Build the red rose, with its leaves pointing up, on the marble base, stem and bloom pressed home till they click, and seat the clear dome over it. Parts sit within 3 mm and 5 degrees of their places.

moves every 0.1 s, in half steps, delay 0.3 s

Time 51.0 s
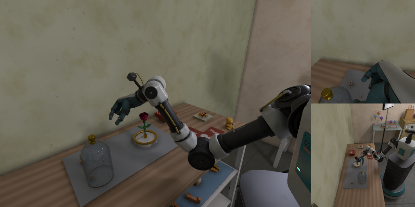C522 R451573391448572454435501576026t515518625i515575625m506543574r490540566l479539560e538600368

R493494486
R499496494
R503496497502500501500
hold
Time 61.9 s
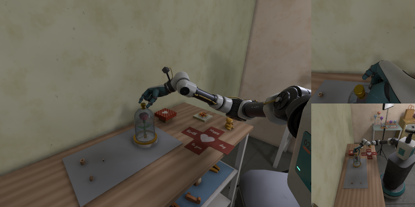C522 R482572436437565457443499582044t515507625i515587626m506543574r490541565l478540558e599578425

R486438486
R490460490
R497480495
hold
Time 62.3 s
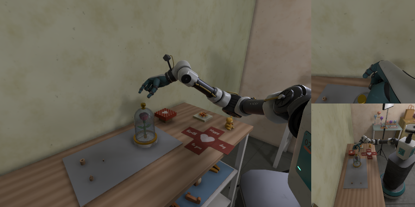C522 R481557436437564457442499582046t515504625i515589626m506543574r490540566l479539559e587578424

hold
hold
hold
hold
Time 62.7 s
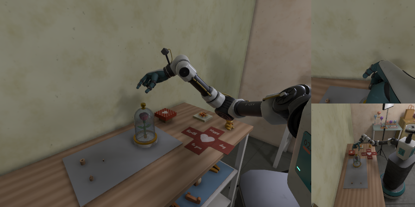C522 R480554435437564457443499582046t515504625i515589626m506543574r490540566l479539560e584579423

hold
R499496494
hold
hold
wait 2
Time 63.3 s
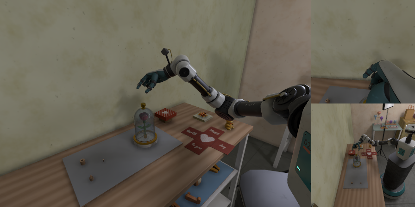C522 R480554435437564457443499582046t515504625i515589626m506543574r490540566l479539560e584579423

hold
hold
hold
hold
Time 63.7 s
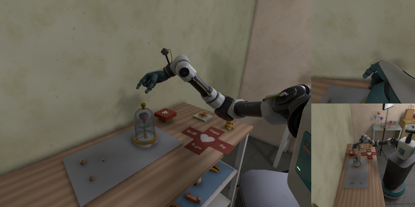C522 R480554435437564457443499582046t515504625i515589626m506543574r490540566l479539560e584579423

hold
hold
hold
hold
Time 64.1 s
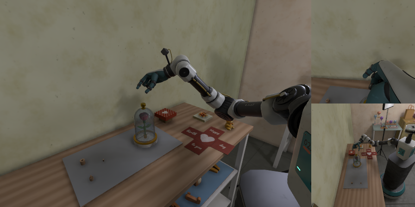C522 R480554435437564457443499582046t515504625i515589626m506543574r490540566l479539560e584579423

done
